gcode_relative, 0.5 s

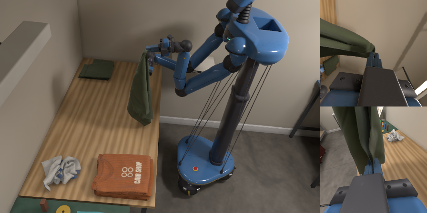R 620 90 348, 21 89 -40, 98 -20 5, 7. L 591 197 668, 98 2 -18, 18 5 98, 3. Base. Camera 553 1621 1479, -4 -75 -66, -99 -3 10

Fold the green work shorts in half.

T1 G91 G1 X-10.6 Y-55.7 Z16.6 A-9.0 B-10.8 C-5.7 S5.1
T2 G91 G1 X-3.7 Y8.2 Z-18.7 A-0.4 B-0.6 C-4.3 S4.6
